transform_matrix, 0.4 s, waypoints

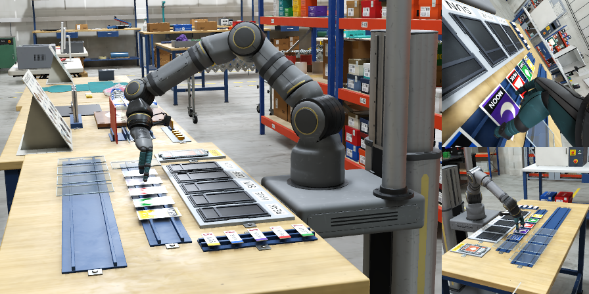R 467 -137 25, 12 1 -99, 1 100 1, 50, tips 13 -3 104, 13 81 106, 5 37 62. Base. Camera 651 1489 423, -22 -95 -20, -97 23 -2
matrix: -0.992 0.014 0.122 0.467 0.016 1.000 0.010 -0.137 -0.122 0.012 -0.992 0.025; gripper: 0.050; thumb: 0.013 -0.003 0.104; index: 0.013 0.081 0.106; middle: 0.005 0.037 0.062
base: 0.000 0.000 0.000

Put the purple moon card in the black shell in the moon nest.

matrix: -0.992 0.014 0.122 0.467 0.016 1.000 0.010 -0.137 -0.122 0.012 -0.992 0.013
